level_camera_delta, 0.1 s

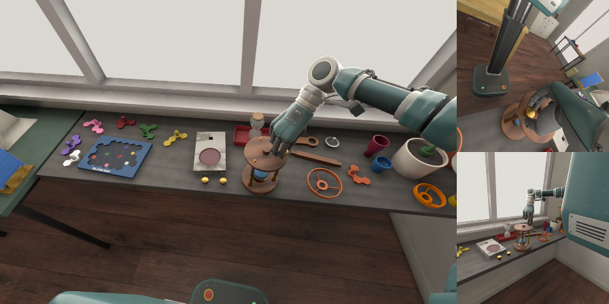R 165 461 352, 0 100 1, -77 0 -64, 20, tips 14 29 124, 24 64 126, 6 64 126, -10 40 66, -22 39 60. Base. Camera 662, 0 80 60, 100 0 0

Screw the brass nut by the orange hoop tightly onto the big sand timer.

R501501501500547501484t502513497i499492498m500494498r500500497l501500497 B500500500
